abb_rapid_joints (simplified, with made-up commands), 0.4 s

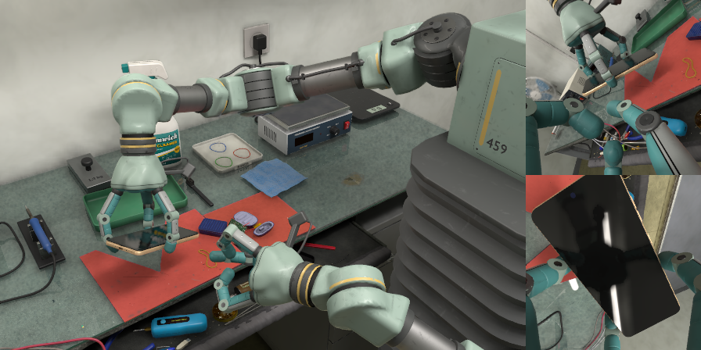R joints 55 50 -38 80 -133 105 107, 583 -349 110, 23 38 -90, 47 76 44, 89, tips 0 -53 146, 51 30 146, -40 21 146. L joints 31 2 -47 98 -148 45 -140, 509 -212 139, 41 -89 -18, -87 -32 -38, 9, tips 0 0 147, 16 -10 108, -16 -9 108. Torso joints 359. Camera 785 351 705, -45 -70 -55, -84 54 0
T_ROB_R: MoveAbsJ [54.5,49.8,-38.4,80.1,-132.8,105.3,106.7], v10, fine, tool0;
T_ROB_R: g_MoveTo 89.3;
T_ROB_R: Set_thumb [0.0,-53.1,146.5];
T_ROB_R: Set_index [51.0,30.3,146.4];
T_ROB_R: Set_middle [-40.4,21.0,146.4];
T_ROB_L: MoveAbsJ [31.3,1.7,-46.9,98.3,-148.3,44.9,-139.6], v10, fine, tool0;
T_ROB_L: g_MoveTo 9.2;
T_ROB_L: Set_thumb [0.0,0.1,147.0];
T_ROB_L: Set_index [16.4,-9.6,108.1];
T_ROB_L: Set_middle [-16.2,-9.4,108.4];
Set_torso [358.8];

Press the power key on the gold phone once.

T_ROB_R: MoveAbsJ [54.0,50.1,-33.1,81.3,-132.8,107.6,123.4], v80, fine, tool0;
T_ROB_R: g_MoveTo 74.8;
T_ROB_R: Set_thumb [0.0,-47.1,146.3];
T_ROB_R: Set_index [38.4,21.8,146.4];
T_ROB_R: Set_middle [-34.7,20.1,146.1];
T_ROB_L: MoveAbsJ [37.0,2.1,-48.3,95.0,-140.3,45.0,-143.2], v60, fine, tool0;
T_ROB_L: g_MoveTo 9.8;
T_ROB_L: Set_thumb [0.0,0.3,147.0];
T_ROB_L: Set_index [16.4,-9.8,108.3];
T_ROB_L: Set_middle [-16.3,-9.7,108.7];
